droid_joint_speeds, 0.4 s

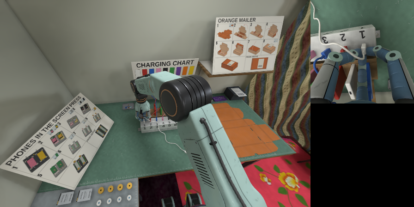R joints -23 40 74 -4 65 -28, 510 219 101, -12 -5 -99, 61 78 -11, 2, tips 0 -8 145, 13 8 145, -4 2 144. Torso joints 244. Base. Camera 55 201 695, 70 -8 -71, -12 -99 0

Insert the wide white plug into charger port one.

[0.00, -0.02, 0.00, 0.00, 0.02, 0.00, 0.72, 0.000, -0.022, 0.004, 0.018, 0.012, 0.007, -0.040, 0.022, 0.006, 0.000, 0.000, 0.000, 0.000]
